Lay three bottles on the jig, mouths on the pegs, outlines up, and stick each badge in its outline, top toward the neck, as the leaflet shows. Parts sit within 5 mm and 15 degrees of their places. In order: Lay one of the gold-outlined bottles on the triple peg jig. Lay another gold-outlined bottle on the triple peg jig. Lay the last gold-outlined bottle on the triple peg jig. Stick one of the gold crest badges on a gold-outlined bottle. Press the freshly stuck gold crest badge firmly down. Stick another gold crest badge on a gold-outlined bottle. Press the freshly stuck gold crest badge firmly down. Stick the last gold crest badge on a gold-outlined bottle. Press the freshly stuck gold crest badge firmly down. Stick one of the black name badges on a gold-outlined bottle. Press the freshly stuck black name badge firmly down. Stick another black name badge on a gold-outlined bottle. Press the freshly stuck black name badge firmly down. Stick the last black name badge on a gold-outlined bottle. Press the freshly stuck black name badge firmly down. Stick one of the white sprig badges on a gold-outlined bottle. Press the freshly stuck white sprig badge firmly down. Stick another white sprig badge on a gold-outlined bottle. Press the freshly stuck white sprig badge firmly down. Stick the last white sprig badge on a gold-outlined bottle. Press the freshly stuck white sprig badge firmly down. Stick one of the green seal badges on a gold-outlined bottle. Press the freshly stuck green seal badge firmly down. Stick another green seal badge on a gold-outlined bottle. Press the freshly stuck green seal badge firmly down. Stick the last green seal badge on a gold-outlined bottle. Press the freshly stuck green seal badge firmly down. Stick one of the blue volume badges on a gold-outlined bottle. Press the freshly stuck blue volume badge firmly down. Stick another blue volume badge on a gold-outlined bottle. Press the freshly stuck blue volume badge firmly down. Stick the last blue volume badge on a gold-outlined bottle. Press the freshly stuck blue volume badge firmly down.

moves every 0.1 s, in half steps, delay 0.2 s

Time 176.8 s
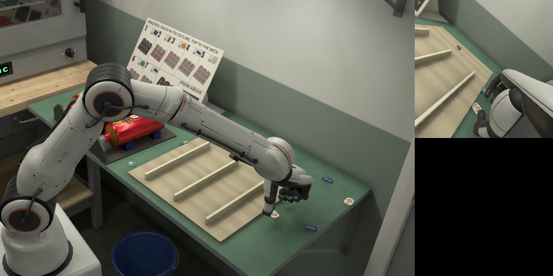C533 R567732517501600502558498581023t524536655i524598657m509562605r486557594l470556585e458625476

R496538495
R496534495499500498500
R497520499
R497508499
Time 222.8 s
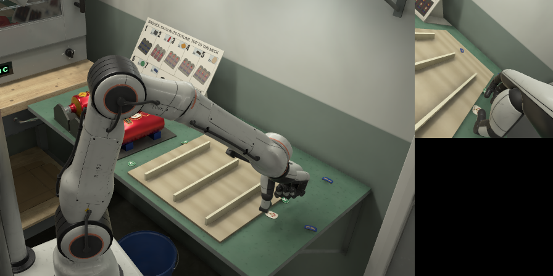C533 R566730515500600502557498582020t524538655i524596656m508561605r486557594l469555584e465613459

hold
hold
hold
hold
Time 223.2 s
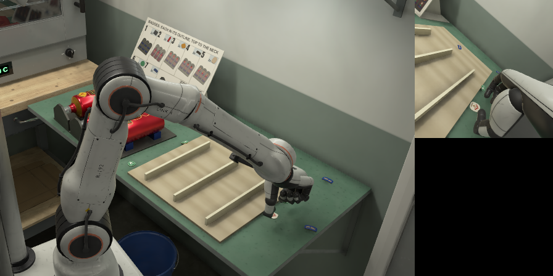C533 R567731514501600501557498582020t524538655i524596656m508561605r486557594l469555584e467613459

hold
R496504502
R495510503
R492522502500502500500
R494532501
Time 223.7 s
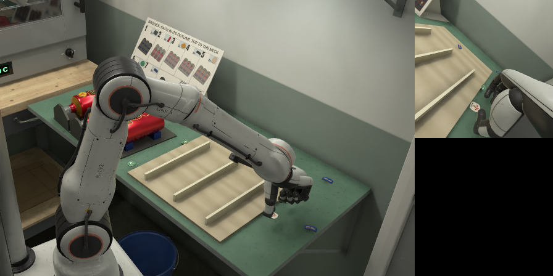C533 R567732515501600501557498582020t524538655i524596656m508561605r486557594l469555584e467613459

R496538500
R497536499
R497526499
R497514499
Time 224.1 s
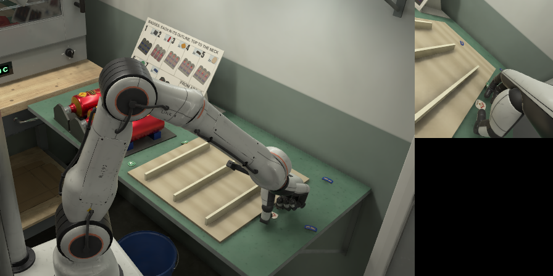C533 R566739515501600501558499582020t524538655i524596656m508561605r486557594l469555584e470614460

R497512499i500500501
Rt500505500i500495501
Rt500510500i501490501
Rt500504499i500497499m500500499r500500499l501501499
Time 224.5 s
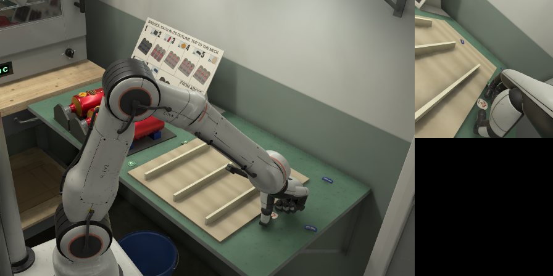C533 R566741515502600501558498582020t524537654i524596655m508561605r486557594l469555584e471615461

Rt501507498i501494498m501500496r500500496l501501497
Rt502510496i502491496m501500495l501501496
Rm500500495r500500496l501501496
Rt501509498i501492498m500500495r500500496l501501496
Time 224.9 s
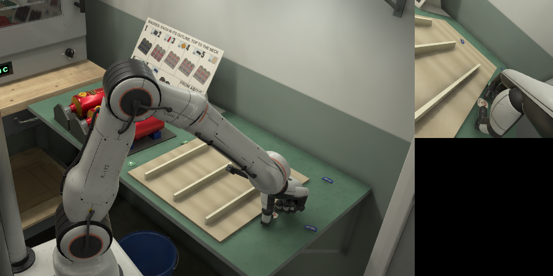C533 R566741515501600501558498582007t524546652i525588653m509561603r486557591l470556582e472615461

Rt501509498i501490498m500500496r500500496
Ri501490497m500500496r500501496l500501497
Rt502510497i502489497m500500496r500501496l500501497
hold
